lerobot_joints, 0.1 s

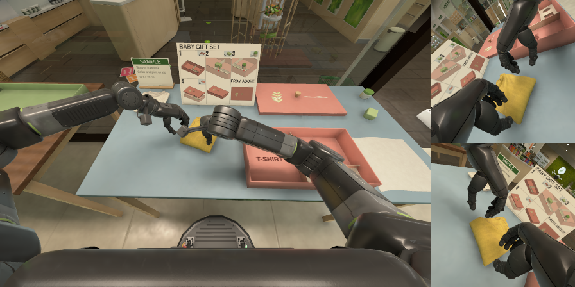R joints 58 16 -65 114 28 -94 61, 435 34 110, 2 6 -100, 96 28 3, 29, tips 15 24 125, 21 69 125, 4 69 125, -12 69 122, -27 71 109. L joints 86 53 -93 102 97 -46 -15, 481 151 107, -3 -5 -100, -50 86 -3, 30, tips 15 -24 125, 21 -69 125, 4 -69 125, -13 -69 122, -27 -71 109. Torso joints 280. Base. Head 0 52. Camera 91 1 562, 57 0 -82, 0 -100 0
{"right_j1.pos": 58.2, "right_j2.pos": 16.5, "right_j3.pos": -65.3, "right_j4.pos": 114.4, "right_j5.pos": 28.1, "right_j6.pos": -94.0, "right_j7.pos": 60.7, "right_grip.pos": 31, "right_thumb_x.pos": 14.9, "right_thumb_y.pos": 24.4, "right_thumb_z.pos": 124.5, "right_index_x.pos": 21.0, "right_index_y.pos": 68.6, "right_index_z.pos": 124.9, "right_middle_x.pos": 4.2, "right_middle_y.pos": 69.0, "right_middle_z.pos": 124.8, "right_ring_x.pos": -12.2, "right_ring_y.pos": 69.1, "right_ring_z.pos": 122.0, "right_little_x.pos": -27.5, "right_little_y.pos": 71.5, "right_little_z.pos": 108.8, "left_j1.pos": 86.5, "left_j2.pos": 53.1, "left_j3.pos": -92.7, "left_j4.pos": 102.2, "left_j5.pos": 96.7, "left_j6.pos": -45.7, "left_j7.pos": -15.0, "left_grip.pos": 31, "left_thumb_x.pos": 14.7, "left_thumb_y.pos": -24.2, "left_thumb_z.pos": 124.6, "left_index_x.pos": 20.8, "left_index_y.pos": -68.9, "left_index_z.pos": 125.4, "left_middle_x.pos": 4.4, "left_middle_y.pos": -69.1, "left_middle_z.pos": 125.0, "left_ring_x.pos": -12.6, "left_ring_y.pos": -69.5, "left_ring_z.pos": 121.5, "left_little_x.pos": -27.4, "left_little_y.pos": -71.1, "left_little_z.pos": 108.8, "t1.pos": 280.0, "forward.pos": 0.0, "left.pos": 0.0, "turn_left.pos": 0.0, "pan.pos": -0.1, "tilt.pos": 52.1}

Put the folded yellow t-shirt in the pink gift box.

{"right_j1.pos": 57.5, "right_j2.pos": 16.5, "right_j3.pos": -65.8, "right_j4.pos": 113.8, "right_j5.pos": 27.2, "right_j6.pos": -93.1, "right_j7.pos": 60.8, "right_grip.pos": 39, "right_thumb_x.pos": 14.9, "right_thumb_y.pos": 20.4, "right_thumb_z.pos": 124.5, "right_index_x.pos": 21.0, "right_index_y.pos": 73.6, "right_index_z.pos": 125.9, "right_middle_x.pos": 4.2, "right_middle_y.pos": 74.0, "right_middle_z.pos": 125.9, "right_ring_x.pos": -12.2, "right_ring_y.pos": 74.1, "right_ring_z.pos": 122.0, "right_little_x.pos": -27.5, "right_little_y.pos": 76.5, "right_little_z.pos": 108.8, "left_j1.pos": 85.7, "left_j2.pos": 52.9, "left_j3.pos": -93.0, "left_j4.pos": 101.9, "left_j5.pos": 95.8, "left_j6.pos": -44.8, "left_j7.pos": -14.4, "left_grip.pos": 39, "left_thumb_x.pos": 14.7, "left_thumb_y.pos": -20.2, "left_thumb_z.pos": 124.6, "left_index_x.pos": 20.9, "left_index_y.pos": -73.9, "left_index_z.pos": 125.4, "left_middle_x.pos": 4.4, "left_middle_y.pos": -73.1, "left_middle_z.pos": 125.0, "left_ring_x.pos": -12.6, "left_ring_y.pos": -74.5, "left_ring_z.pos": 121.6, "left_little_x.pos": -27.4, "left_little_y.pos": -76.1, "left_little_z.pos": 108.8, "t1.pos": 280.0, "forward.pos": 0.0, "left.pos": -0.1, "turn_left.pos": 0.0, "pan.pos": -0.1, "tilt.pos": 52.1}
